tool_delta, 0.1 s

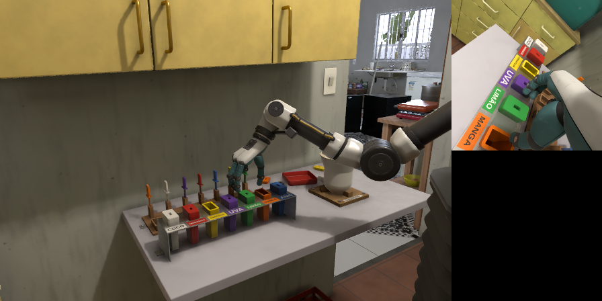R 55 384 925, -3 100 1, -87 -2 -49, 66, tips 15 5 124, 23 86 126, 6 87 125, -10 40 60, -22 40 54. Base. Camera 517, -1 28 96, 100 3 0

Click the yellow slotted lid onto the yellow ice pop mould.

R481457484500500510506t500498500i500504500m500504500r500500503l501499503 B500500500
